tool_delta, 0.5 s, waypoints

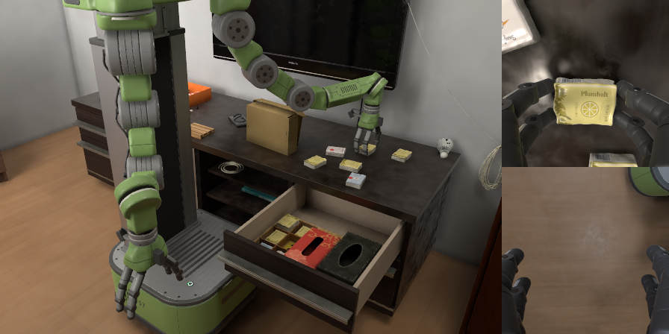R -229 725 755, 0 100 0, 59 0 80, 126, tips 18 -74 147, 18 74 147, -18 74 147, -18 -74 147. L 454 746 1557, 0 100 0, 63 0 78, 63, tips 18 39 147, 18 -40 147, -18 -40 147, -18 40 146. Base. Camera 1271, 0 47 88, 100 0 0

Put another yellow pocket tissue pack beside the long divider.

R500500500500500500500 L497392466501500499497t500498500i500502500m500502500r500498500 B500500500
